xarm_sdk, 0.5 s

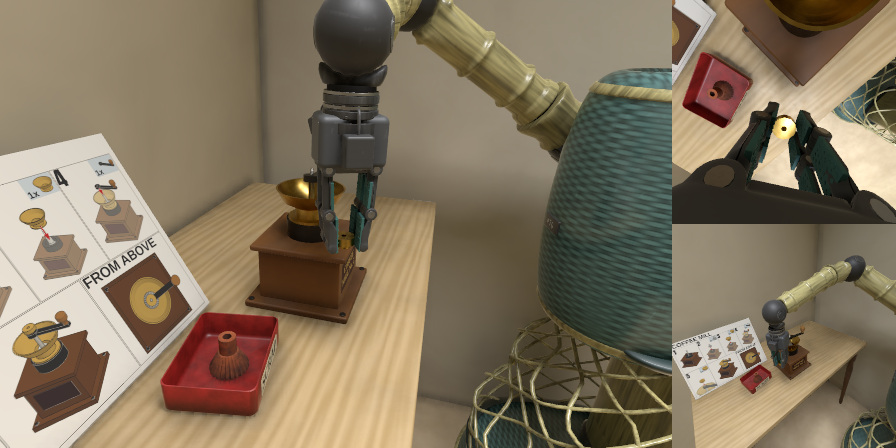R 587 298 175, 1 1 -100, -95 -32 -1, 25. Camera 559 778 388, 8 -92 -39, -99 -10 3
arm.set_servo_cartesian([587.4, 297.7, 174.6, -179.5, 0.5, -71.4])
arm.set_gripper_position(190)

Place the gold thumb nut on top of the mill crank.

arm.set_servo_cartesian([612.3, 241.9, 232.9, -179.6, 0.3, -29.0])
arm.set_gripper_position(127)
